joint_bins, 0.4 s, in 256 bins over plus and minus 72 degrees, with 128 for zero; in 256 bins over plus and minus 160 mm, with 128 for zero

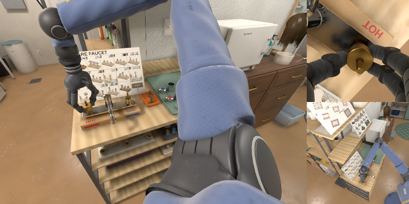R joints -43 133 47 119 -70 23 64, 661 -327 102, 0 1 -100, 1 100 1, 29, tips 0 -26 176, 15 26 178, -15 25 178. Torso joints 551. Base. Head -56 37. Camera 104 -78 520, 44 -66 -61, -83 -56 0

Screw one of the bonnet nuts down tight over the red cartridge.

127 127 129 128 127 127 152 23 128 128 128 128 128 128 128 128 128 128 128 128 128 128 128
